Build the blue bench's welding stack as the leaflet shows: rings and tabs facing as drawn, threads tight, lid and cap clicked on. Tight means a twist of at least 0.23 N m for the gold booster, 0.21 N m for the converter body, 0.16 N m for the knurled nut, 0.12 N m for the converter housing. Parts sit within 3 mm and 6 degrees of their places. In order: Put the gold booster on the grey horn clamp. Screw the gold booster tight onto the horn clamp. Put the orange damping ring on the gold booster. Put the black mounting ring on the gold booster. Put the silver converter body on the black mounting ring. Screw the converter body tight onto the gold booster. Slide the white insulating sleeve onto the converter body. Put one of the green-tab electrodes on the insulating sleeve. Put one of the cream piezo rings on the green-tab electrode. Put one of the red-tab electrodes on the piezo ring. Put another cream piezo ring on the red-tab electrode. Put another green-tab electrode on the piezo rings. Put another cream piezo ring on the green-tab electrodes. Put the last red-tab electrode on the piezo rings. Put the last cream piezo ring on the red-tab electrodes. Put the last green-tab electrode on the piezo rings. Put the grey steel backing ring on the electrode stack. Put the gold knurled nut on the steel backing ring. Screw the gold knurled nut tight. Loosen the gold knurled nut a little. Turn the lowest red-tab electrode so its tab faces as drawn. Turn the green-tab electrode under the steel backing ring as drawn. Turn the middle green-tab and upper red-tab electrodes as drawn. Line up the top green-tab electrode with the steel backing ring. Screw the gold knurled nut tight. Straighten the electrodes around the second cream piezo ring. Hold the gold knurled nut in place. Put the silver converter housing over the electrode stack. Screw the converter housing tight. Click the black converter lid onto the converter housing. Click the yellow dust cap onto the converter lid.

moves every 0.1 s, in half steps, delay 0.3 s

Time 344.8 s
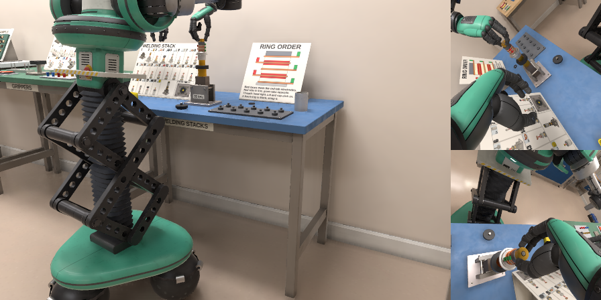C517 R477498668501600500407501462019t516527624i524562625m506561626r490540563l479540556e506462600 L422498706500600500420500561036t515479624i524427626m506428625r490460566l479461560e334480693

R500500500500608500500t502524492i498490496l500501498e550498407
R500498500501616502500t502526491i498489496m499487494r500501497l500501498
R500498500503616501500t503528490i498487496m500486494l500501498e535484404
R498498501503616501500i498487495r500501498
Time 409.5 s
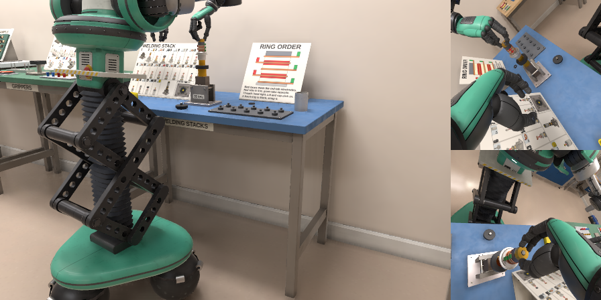C517 R477498668500600500406500466016t510530624i524562624m506562625r490543556l478542551e506459599 L422498706500600500420500561036t515479624i524427626m506428625r490460566l479461560e334480693

R498498501500536500500
R498498501501532502500
R498498497501520502500t512526491i498488496m500491496
hold
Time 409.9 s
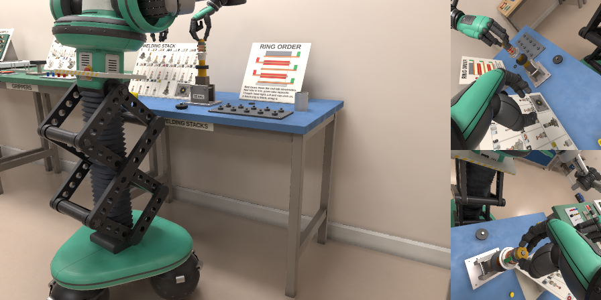C517 R477498668501600500400501490015t511531624i524563625m505559624r490543556l478542551e510459593 L422498706500600500420500561036t515479624i524427626m506428625r490460566l479461560e334480693

R498498497500502500500
hold
R498498497500502500500t513526490i497487495
R498498497500512500500
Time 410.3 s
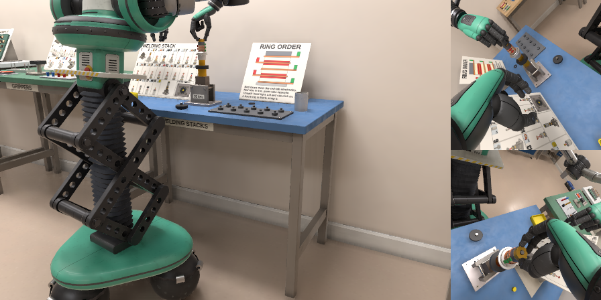C517 R477498669500600500400500499014t511531624i524563625m505559624r490543556l478542551e511459591 L422498706500600500420500561036t515479624i524427626m506428625r490460566l479461560e334480693

R498498497500522500500e509492476
R497498495500528500500t514526490
R497498495500528500500
R498498492499518498500t515526490i498486495m501496498
R498498492
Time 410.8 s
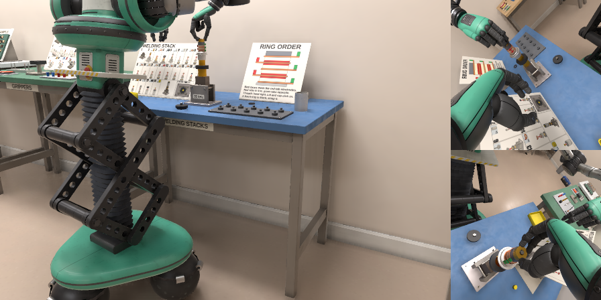C517 R477498669500600501400500507014t511531624i524563625m505558624r490543556l478542551e512459589 L422498706500600500420500561036t515479624i524427626m506428625r490460566l479461560e334480693

hold
hold
R497498490500492500500t512519493i498489496m500498499
R497498490498486501500t504507499i499496499m500499500
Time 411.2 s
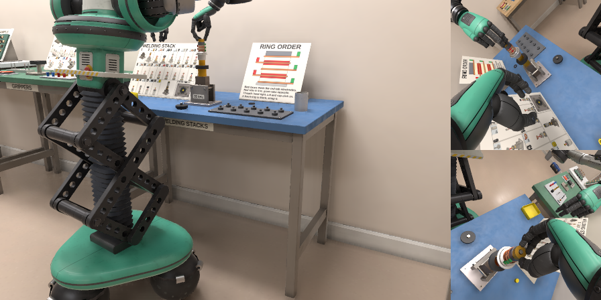C517 R477498669501600501402501520012t511532624i524563624m506556623r490543556l478542551e513458586 L422498706500600500420500561036t515479624i524427626m506428625r490460566l479461560e334480693

R497498490498488501500t500499500i500501500m500501500
Rt500499500i500501500m500501500
Rt501499500i500502500m500502500
Rt502499500i500502500m500503500
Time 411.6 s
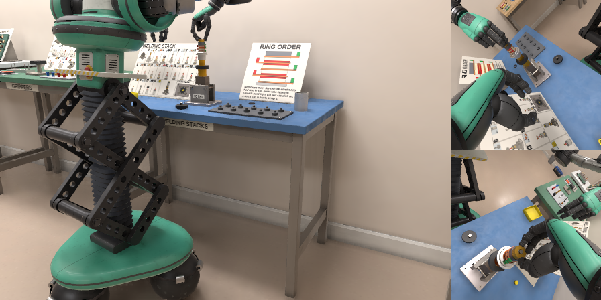C517 R477498669500600500401500515014t511531624i524564625m506556623r490543556l478542551e513458587 L422498706500600500420500561036t515479624i524427626m506428625r490460566l479461560e334480693

R499500494t503495499i500506500m500508500r500499501l500499501
Rt505489500i500511501m501516501r500499502l501498505
Rt506490500i500508501m500515502r500498506l500499503
Rt503495500i500503500m500508501r500499504l501498505
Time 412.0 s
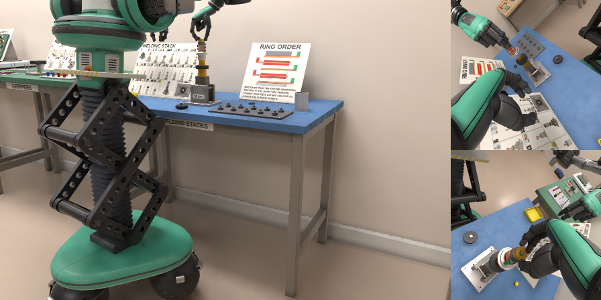C517 R477498668500600500401500514023t510527624i524567625m506561623r490543556l478542551e513458587 L422498706500600500420500561036t515479624i524427626m506428625r490460566l479461560e334480693

Rt501500501m500501501l500500503
Rr501498503
Rr501498503l500500502
Rr500499503
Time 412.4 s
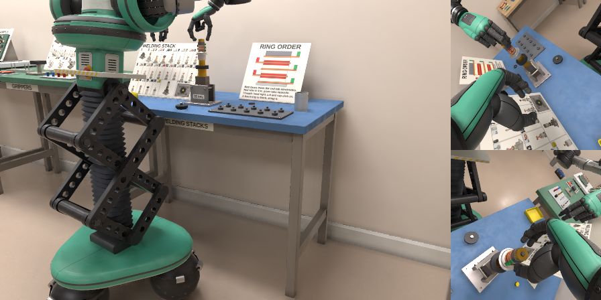C517 R476498668500600500401500514041t515518624i524574625m506575625r490541561l478540557e513458587 L422498706500600500420500561036t515479624i524427626m506428625r490460566l479461560e334480693

Rr500501503l501499502
hold
Rr500501501
hold
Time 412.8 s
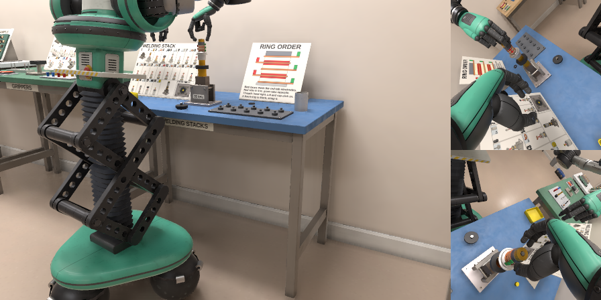C517 R477498668500600500401500514040t515519625i524574625m506574625r490539565l478540559e513458587 L422498706500600500420500561036t515479624i524427626m506428625r490460566l479461560e334480693

R500496500
R500480500
R503462498t500498500i500502501m500503500
R525452488500502500500t500492500i500508501m500508500
R554456478500508500500t500487500i500513500m500513500e509480467
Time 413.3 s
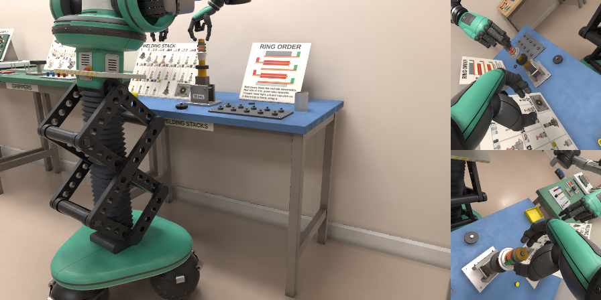C517 R477497668500600500401500514040t515519625i524574625m506574625r490540566l479539559e512458587 L422498706500600500420500561036t515479624i524427626m506428625r490460566l479461560e334480693

R588484465500530500500t500487500i500512500m500512500
R613514456500554500500
R623538450500574500500i500503500
R623544450500584500500e521516380
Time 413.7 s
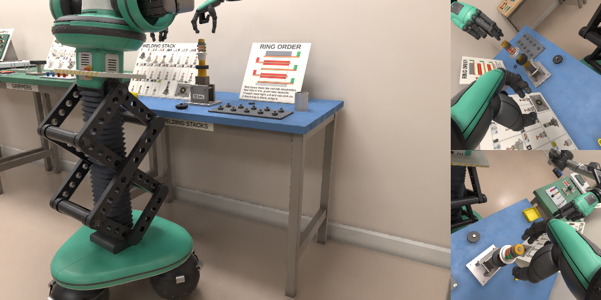C517 R487489664500600501403500522064t515508625i524587626m506586626r490540566l479539559e514455581 L422498706500600500420500561036t515479624i524427626m506428625r490460566l479461560e334480693

R614548453500590500500
R605548458500592500500
R599550459499592498500
R597550460499592498500
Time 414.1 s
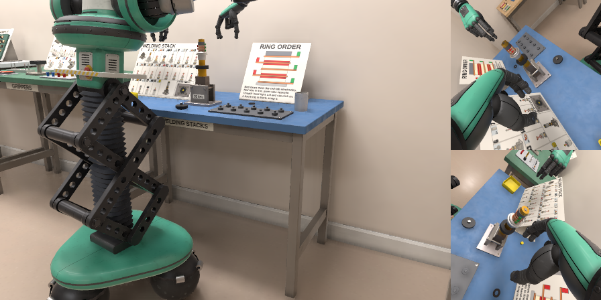C517 R512498654500600500430500572071t515504625i524590626m506589625r490540566l479539559e519459558 L422498706500600500420500561036t515479624i524427626m506428625r490460566l479461560e334480693

R594550462500592500500
R592552463502592499500e489508444
R592552463501592497500
R595552464499594498500
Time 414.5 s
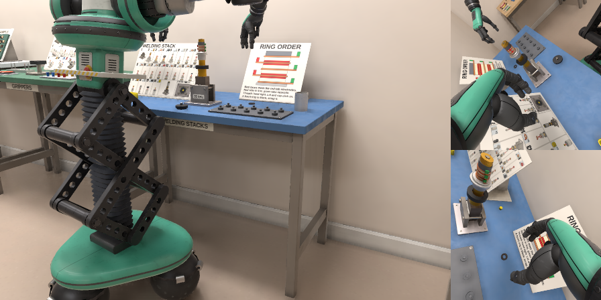C517 R532508646499600500489500599071t515504625i524590626m506589625r490540566l479539559e518463541 L422498706500600500420500561036t515479624i524427626m506428625r490460566l479461560e334480693

R596558463499594498500
R600562461499594498500
R603568459498592497500
R608572459498588497500e510508538
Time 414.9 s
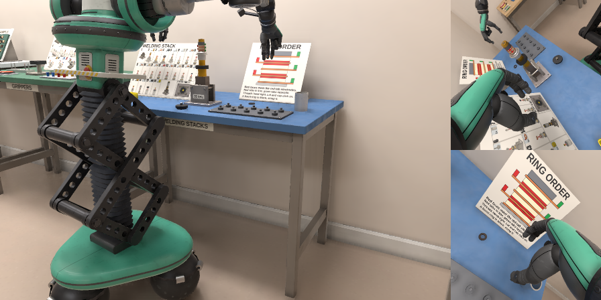C517 R551519638499600500553500585071t515504625i524590626m506589625r490540566l479539559e516465536 L422498706500600500420500561036t515479624i524427626m506428625r490460566l479461560e334480693

R603576462498576497500e512508549
R591574466499562498500e511508556
R565562476499540498500e508514546
R536542486499518498500
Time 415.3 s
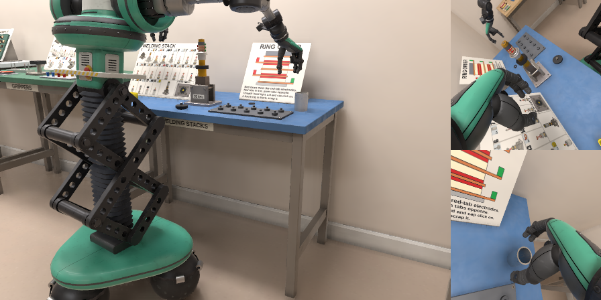C517 R572534629500600501592500539071t515504625i524590626m506589625r490540566l479539559e518467542 L422498706500600500420500561036t515479624i524427626m506428625r490460566l479461560e334480693

R513524495498506497500
hold
hold
hold
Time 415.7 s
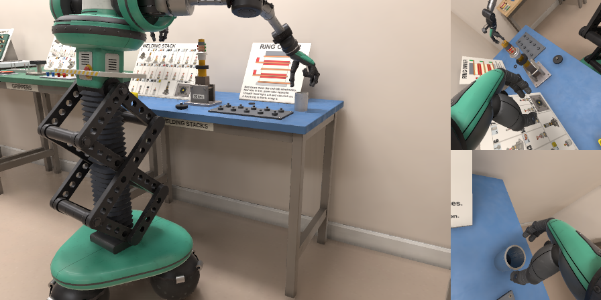C517 R582544626500600500598500522071t515504625i524590626m506589625r490540566l479539559e519469548 L422498706500600500420500561036t515479624i524427626m506428625r490460566l479461560e334479693

hold
R500510500i500499500m500497500
R500522500t500503500i500497500m500496500
R499536498
R497542499i500497500
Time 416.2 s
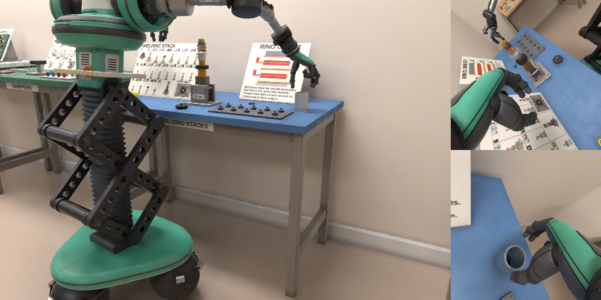C517 R582544626501600500598499521071t515504625i524590626m506589625r490540566l479539559e519469548 L422498706500600500420500561036t515479624i524427626m506428625r490460566l479461560e334479693

R498536501t500502500
R500522500i500500499m500498500
R500508500t500506500i500498500m500495500r500500498l500500498
Rt500502500i500497500r499500500l500500501
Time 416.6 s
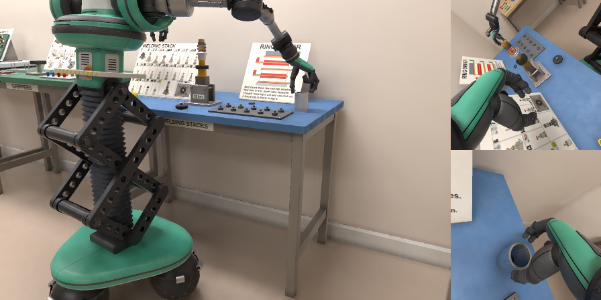C517 R582550626501600500598499521065t515506625i524587626m506585625r490540566l479539559e519471550 L422498706500600500420500561036t515479624i524427626m506428625r490460566l479461560e334479693

R500500500t500503500i500495500m500495500r500500501l500500501
Rt499503500i500495500m500495500
Ri500495500m500495500
Rt500498500i500495500m500495500
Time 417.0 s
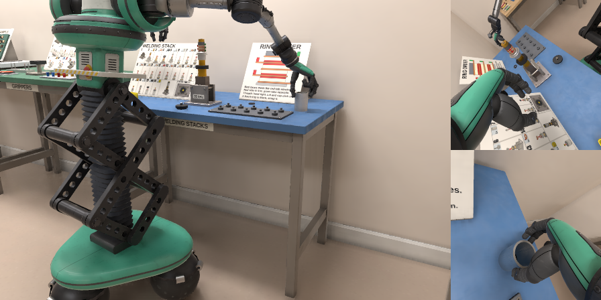C517 R582553626501600500598499521057t516510625i524583626m506581626r490540565l479539559e519473551 L422498706500600500420500561036t515479624i524427626m506428625r490460566l479461560e334479693

Ri500495500m500498500
Ri500495500m500500499
Ri500495500
Ri500499500m500499500
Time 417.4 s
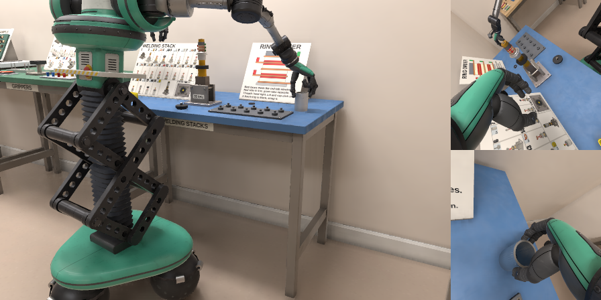C517 R582553626501600500598499521052t515509625i524576625m506576626r490540566l479539560e519473551 L422498706500600500420500561036t515479624i524427626m506428625r490460566l479461560e334479693

Rt500506499i500498499m500496499r500500499l500500499
Rt500512499i499495499m500494499r500500497l501500497
Rt501515499i499493499m500493499
Rt501513499r500500497l501500497
Rt501515498i499491498m500491498r500500497
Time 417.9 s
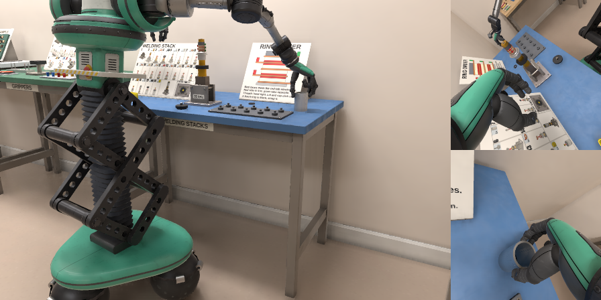C517 R582554626501600500598499521049t515510624i524574625m506574625r490540566l478539559e519473551 L422498706500600500420500561036t515479624i524427626m506428625r490460566l479461560e334479693

Rl500500498
Rr500500497l500500498
Rt501516499i499492499l500501498
Rr500500497l500501498
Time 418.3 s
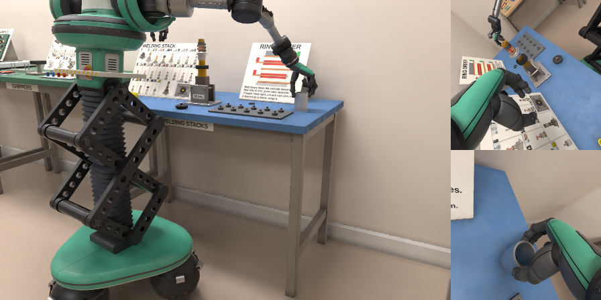C517 R582554626501600500598499521047t515510624i524572625m507573625r491540561l479539555e519473551 L422498706500600500420500561036t515479624i524427626m506428625r490460566l479461560e334479693

R499490498
R497476499r499501498l500501498
R496448500
R489420502501494502500
R470392501501476502500r500502499l500501499e493466448
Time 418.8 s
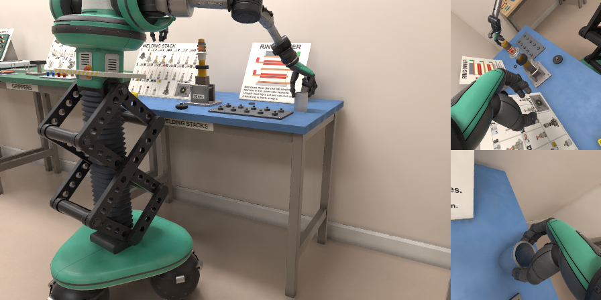C517 R582553626501600500598499521047t515510624i524572625m507573625r491540558l479540553e519472550 L422498706500600500420500561036t515479624i524427626m506428625r490460566l479461560e334479693

R448382502500454500500e487468434
R428384507498434501500
R416388511500420500500
R409406514501412502500
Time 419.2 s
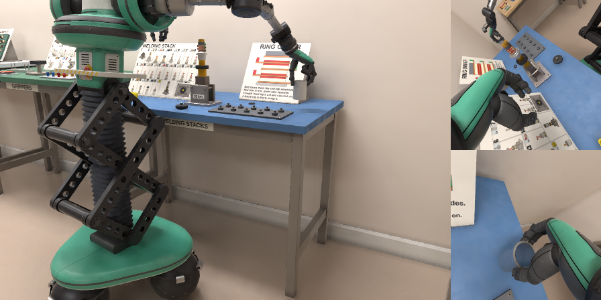C517 R578535626501600500595499532047t515510624i524572625m507573625r490542556l478542551e518467540 L422498706500600500420500561036t515479624i524427626m506428625r490460566l479461560e334480693

R408416516501408502500
R408426521499406503500
R409432522499406503500
R409438527501408502500
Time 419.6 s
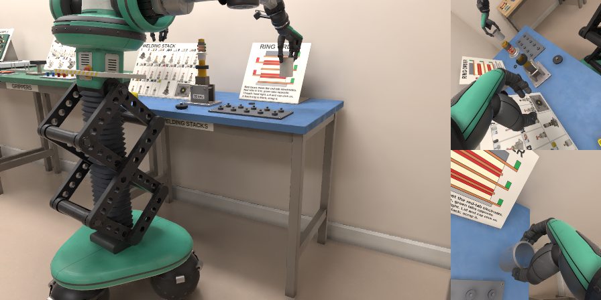C517 R560514628501600500563499577047t515510624i524572625m507573625r490542556l478542551e514465529 L422498706500600500420500561036t515479624i524427626m506428625r490460566l479461560e334480693

R412442528501408502500e512480532
R411446530501408502500e515478547
R412448532499408503500e518476559
R411454533499408503500e519478572
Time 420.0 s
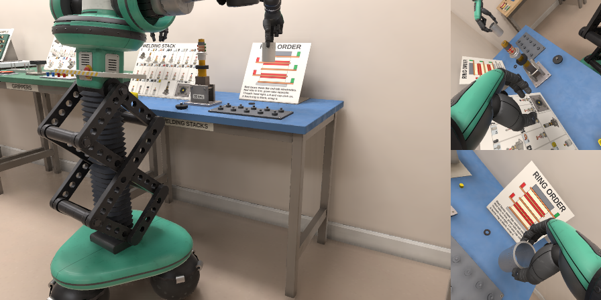C517 R542501633501600500503500600047t515510624i524572625m507573625r490542556l478542551e515463532 L422498706500600500420500561036t515479624i524427626m506428625r490460566l479461560e334480693

R411450538499406503500e512474585
R408454541498406501500e508472597
R405456543500408500500e503472609
R401456548501408502500e493474617
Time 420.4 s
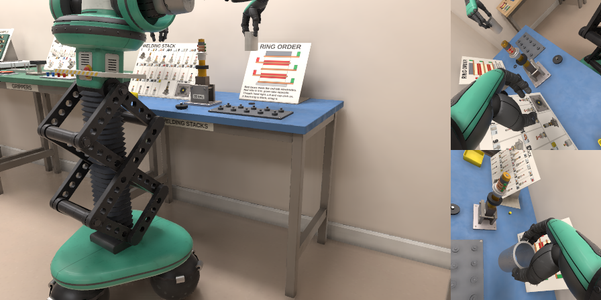C517 R524491639501600500442500582047t515510624i524572625m507573625r490542556l478542551e518458546 L422498706500600500420500561036t515479624i524427626m506428625r490460566l479461560e334480693

R397458553499410503500e482472628
R393462562498412501500e466472637
R388466567500416500500e451474644
R392476569500426500500e438480633
